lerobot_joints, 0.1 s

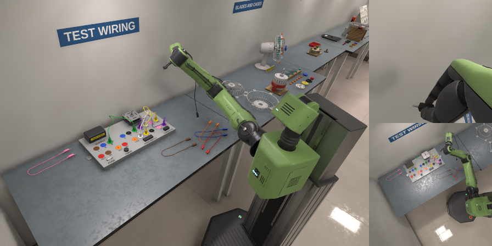R joints 40 94 88 -112 24, 218 -740 409, -49 -52 -70, 8 -82 57, 0, tips 17 35 124, 16 56 125, 6 45 63, -10 43 55. Torso joints 470. Base. Camera 727 478 957, -35 -71 -61, -92 38 9
{"j1.pos": 40.2, "j2.pos": 93.7, "j3.pos": 87.8, "j4.pos": -111.6, "j5.pos": 24.4, "grip.pos": 0, "thumb_x.pos": 16.7, "thumb_y.pos": 35.3, "thumb_z.pos": 123.5, "index_x.pos": 16.1, "index_y.pos": 55.8, "index_z.pos": 125.3, "middle_x.pos": 6.4, "middle_y.pos": 44.5, "middle_z.pos": 63.0, "ring_x.pos": -10.3, "ring_y.pos": 43.1, "ring_z.pos": 55.5, "t1.pos": 469.7, "forward.pos": 0.0, "left.pos": 0.0, "turn_left.pos": 0.0}

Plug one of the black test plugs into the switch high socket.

{"j1.pos": 40.1, "j2.pos": 93.2, "j3.pos": 89.8, "j4.pos": -111.8, "j5.pos": 21.7, "grip.pos": 1, "thumb_x.pos": 18.1, "thumb_y.pos": 53.3, "thumb_z.pos": 116.5, "index_x.pos": 19.6, "index_y.pos": 36.8, "index_z.pos": 116.8, "middle_x.pos": 6.4, "middle_y.pos": 44.6, "middle_z.pos": 62.9, "ring_x.pos": -10.2, "ring_y.pos": 42.7, "ring_z.pos": 55.7, "t1.pos": 469.7, "forward.pos": 0.0, "left.pos": 0.0, "turn_left.pos": 0.0}
